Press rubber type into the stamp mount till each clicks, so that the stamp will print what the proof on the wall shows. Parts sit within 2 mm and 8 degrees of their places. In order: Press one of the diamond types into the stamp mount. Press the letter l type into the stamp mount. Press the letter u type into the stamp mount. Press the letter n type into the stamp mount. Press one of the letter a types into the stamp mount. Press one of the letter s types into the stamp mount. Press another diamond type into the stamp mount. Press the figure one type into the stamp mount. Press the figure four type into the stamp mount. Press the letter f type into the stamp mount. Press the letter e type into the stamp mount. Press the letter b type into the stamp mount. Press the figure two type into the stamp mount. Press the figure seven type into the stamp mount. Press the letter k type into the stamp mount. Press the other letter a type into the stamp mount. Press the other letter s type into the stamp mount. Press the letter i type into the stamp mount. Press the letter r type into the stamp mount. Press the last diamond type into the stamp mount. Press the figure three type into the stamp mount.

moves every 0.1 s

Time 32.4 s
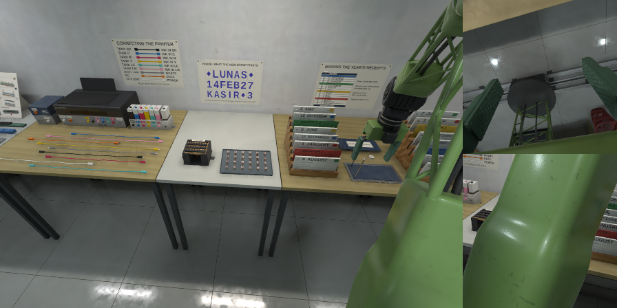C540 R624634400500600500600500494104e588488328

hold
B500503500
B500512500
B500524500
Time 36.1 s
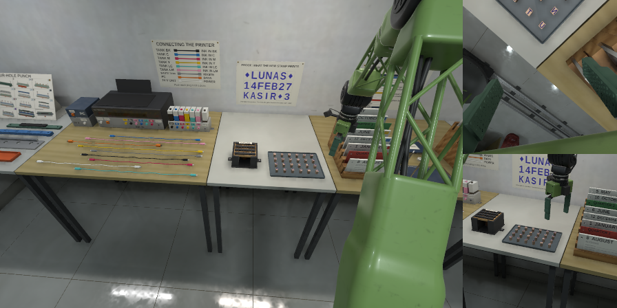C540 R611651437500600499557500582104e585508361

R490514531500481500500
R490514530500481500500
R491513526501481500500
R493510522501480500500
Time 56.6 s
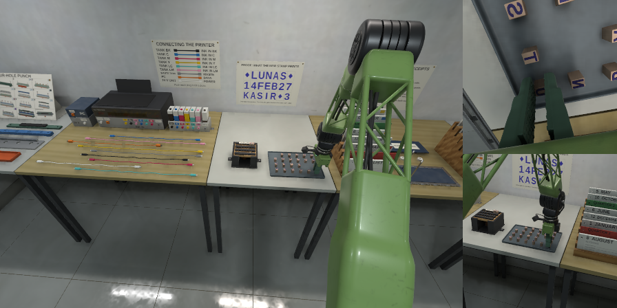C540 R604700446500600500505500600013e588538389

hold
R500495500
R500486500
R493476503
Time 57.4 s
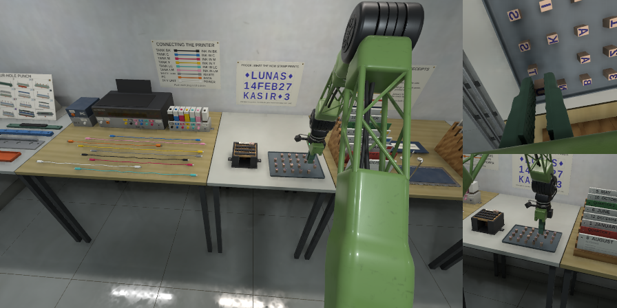C540 R591685451500600500505500600013e577529384

R450482519
R449485519
R449487519
R449488520500501500500
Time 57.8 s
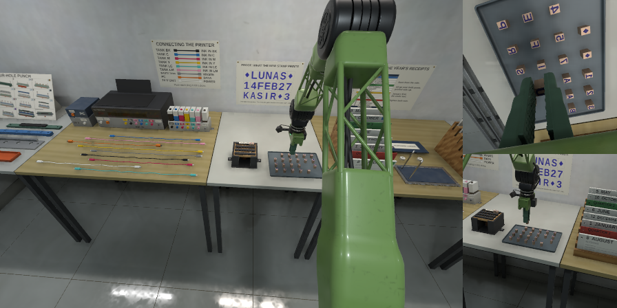C540 R570678459500600500505500600013e563527385

R449489520
R448491520
R448492520
R448494520
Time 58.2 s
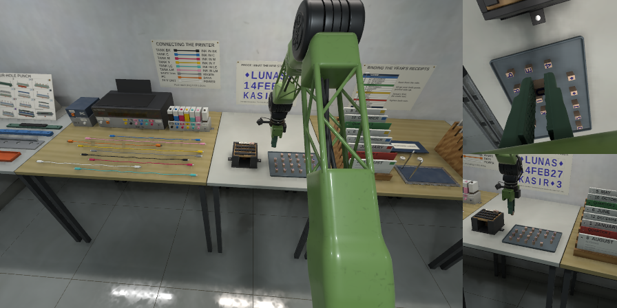C540 R547674467501600500506500600013e548528386

R448496520
R448498520
R450500519500501501500
R459505516
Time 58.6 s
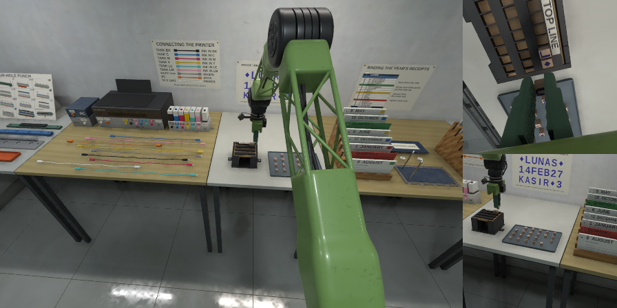C540 R528673475500600500506500600013e535533390

R473509510
R486508505
R496505502
hold
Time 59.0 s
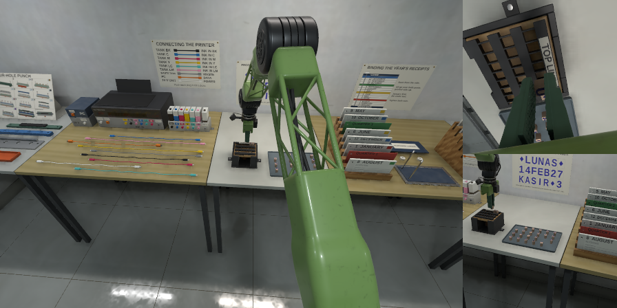C540 R518676478500600500507500600013e530537392

hold
hold
R500505500
R501510500
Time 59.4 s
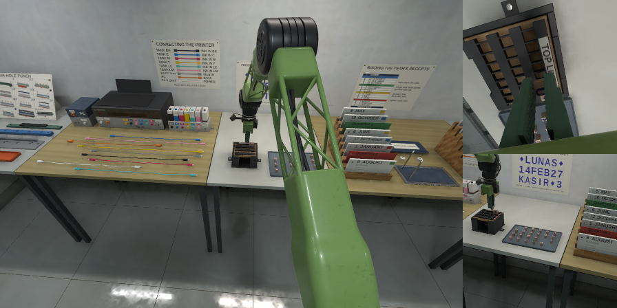C540 R518677478500600500507500600013e530537392

R501513500
R500511500
R500510500
R500510500
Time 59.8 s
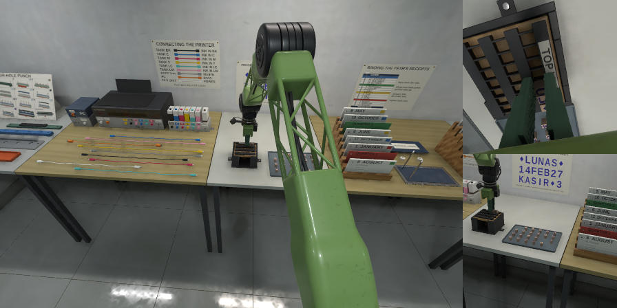C540 R518681478500600500507500600013e530540394

R500507500
R500504500
R500502500500500500500
R500500500
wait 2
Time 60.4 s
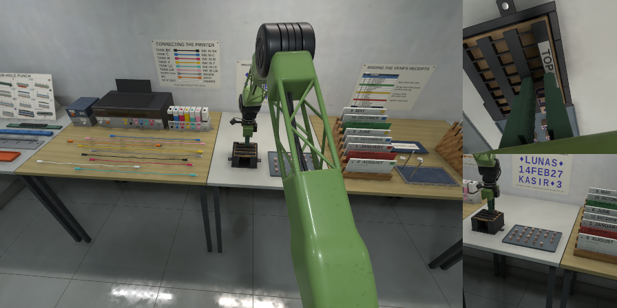C540 R518682478500600500507500600013e530540394

R501500500500500500510
R501500500500500500504
hold
hold
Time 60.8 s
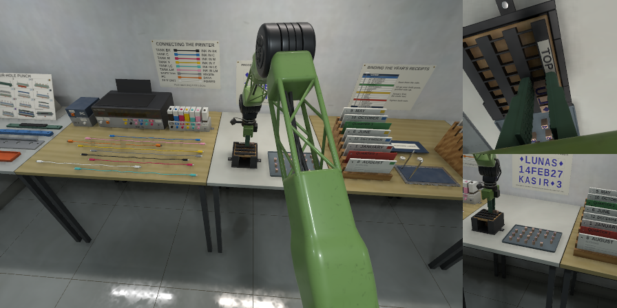C540 R518682478500600500507500600017e530540394

hold
hold
R500495500
R500487500
R508480498
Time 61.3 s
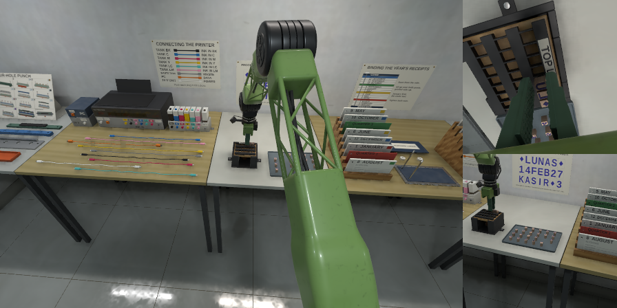C540 R518679478500600500507500600017e531539393

R523477494
R539481490
R547492487
R551502486
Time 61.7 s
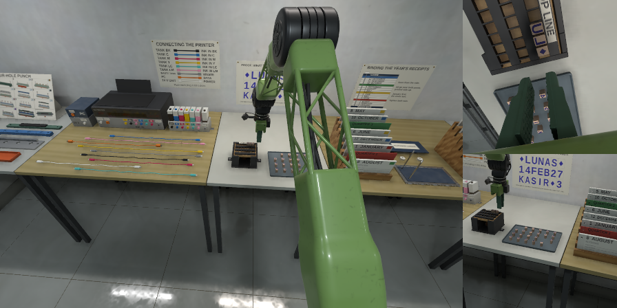C540 R535673474500600500507500600017e539532389

R552506486
R552508486500499500500
R551511486
R551511486
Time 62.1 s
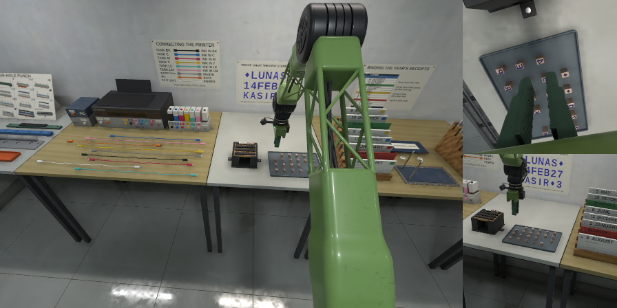C540 R554676469499600500506500600017e553530388

R551512486
R551513487
R551514487
R551515487
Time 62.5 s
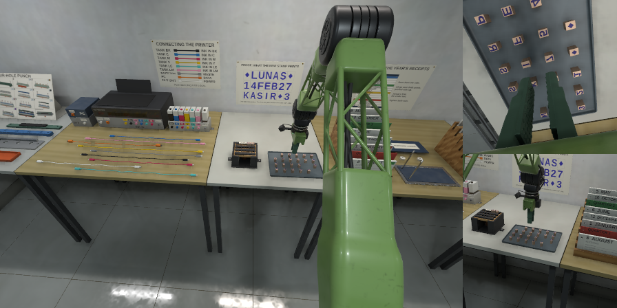C540 R576682463499600500506500600017e567531388

R550516486
R549518486
R547518487500499499500
R538516490
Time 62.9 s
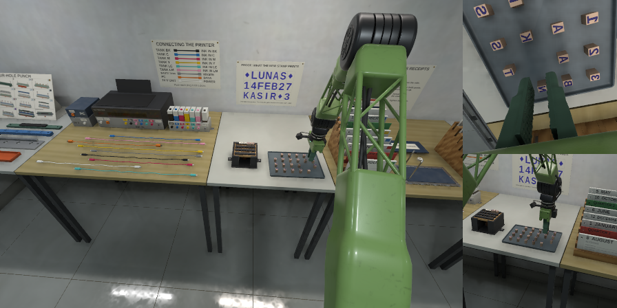C540 R599690457500600500505500600017e581535388

R525514494
R513509496
R505504499
R501500500
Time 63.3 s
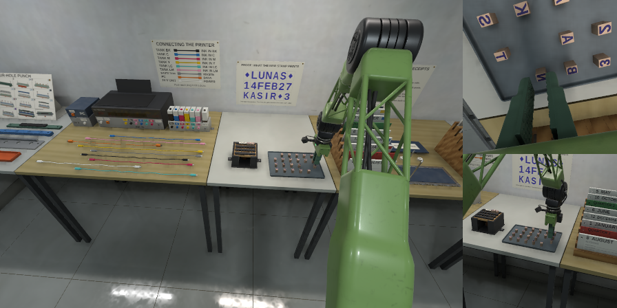C540 R605693456500600500505500600017e587537389

hold
hold
R500508500500500500508
R500517501
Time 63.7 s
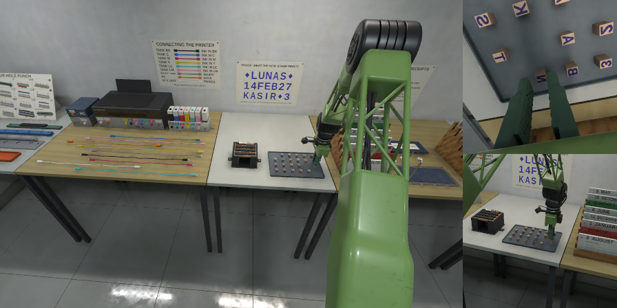C540 R605695456500600500505500600024e587538389

R500520501
R499515500
R500508500
hold
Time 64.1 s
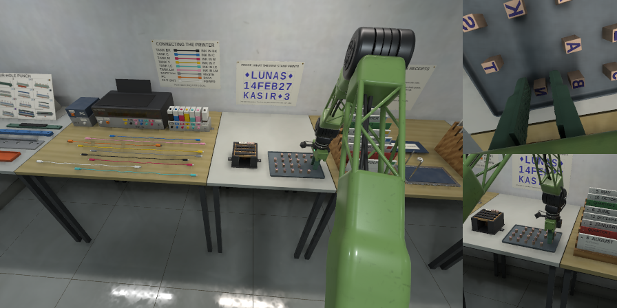C540 R604701456500600500505500600025e587543392

R500499500
hold
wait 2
R500500500500500500475
hold
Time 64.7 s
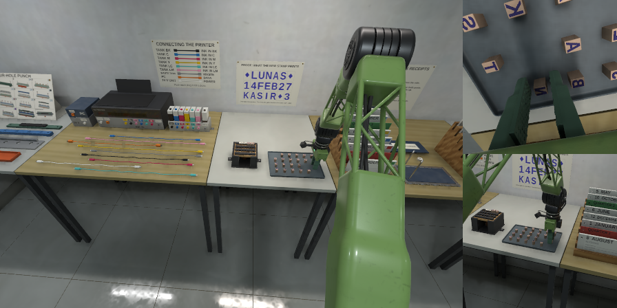C540 R604700456500600500505500600022e587542392

hold
hold
hold
hold
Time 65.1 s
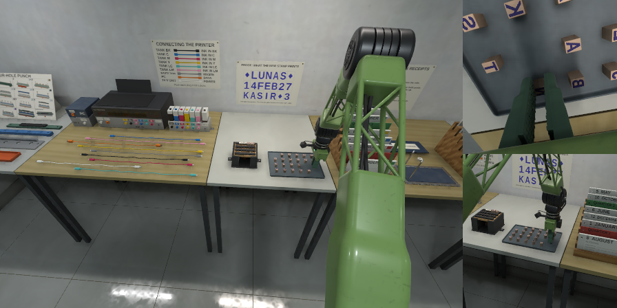C540 R604701456500600500505500600013e587542392

R500495500
R500486500
R492476502
R479468506
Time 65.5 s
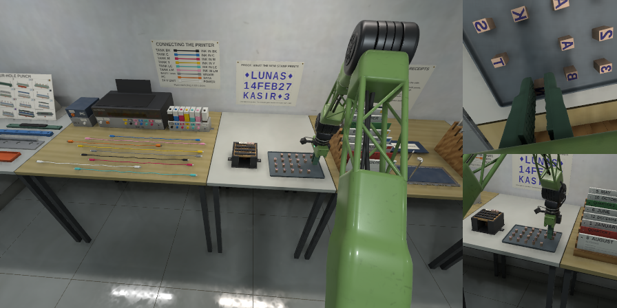C540 R602693457500600500505500600013e586539390

R464467509
R455472511
R450479513
R449483514
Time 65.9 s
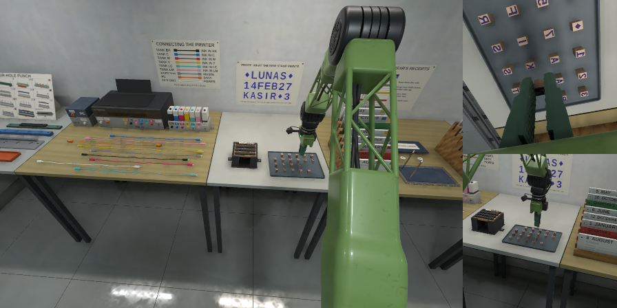C540 R583682462500600500505500600013e573532387

R448485513500501500500
R447487514
R446488514
R446489514
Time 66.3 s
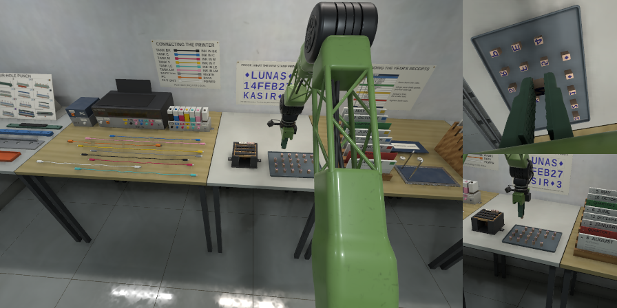C540 R560676467501600500506500600013e558530387

R447491513
R446492514
R446494514500501501500
R446495515
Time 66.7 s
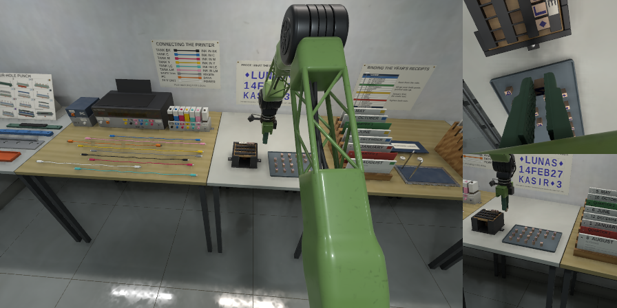C540 R540673472500600500506500600013e544531388

R447498514
R447501513500500500500
R457505511
R472509507
